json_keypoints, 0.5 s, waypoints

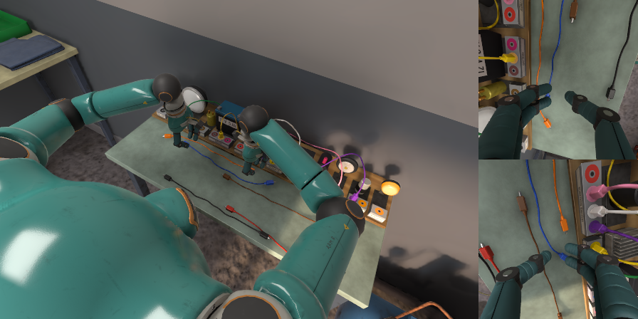R 490 -42 81, 18 -4 -98, 97 -15 18, 20, tips 0 -19 146, 12 18 147, -12 18 147. L 455 198 104, 19 -3 -98, -98 -2 -19, 19, tips 0 19 146, 12 -18 147, -12 -18 147. Base. Camera 12 -221 729, 57 29 -77, 50 -86 5
{"right": {"points": [468.8, -36.6, 199.1, 470.6, -38.5, 77.4, 509.4, -44.6, 84.7], "thumb": [0.0, -19.1, 145.6], "index": [11.5, 17.9, 146.6], "middle": [-11.5, 17.9, 146.7]}, "left": {"points": [432.9, 202.2, 221.5, 436.0, 197.8, 100.1, 474.7, 198.6, 107.4], "thumb": [0.0, 18.6, 145.8], "index": [11.5, -17.9, 146.6], "middle": [-11.5, -17.9, 146.5]}, "base": [0.0, 0.0, 0.000]}

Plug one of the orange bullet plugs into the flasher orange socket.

{"right": {"points": [524.8, -7.8, 166.7, 503.9, -19.2, 47.4, 544.3, -19.2, 47.1], "thumb": [0.0, -19.5, 145.6], "index": [11.5, 18.0, 146.5], "middle": [-11.5, 18.0, 146.6]}, "left": {"points": [450.6, 206.6, 223.6, 433.0, 219.6, 103.9, 472.4, 215.4, 104.2], "thumb": [0.0, 18.8, 145.9], "index": [11.5, -18.0, 146.6], "middle": [-11.5, -18.0, 146.5]}, "base": [0.2, 0.0, 0.000]}
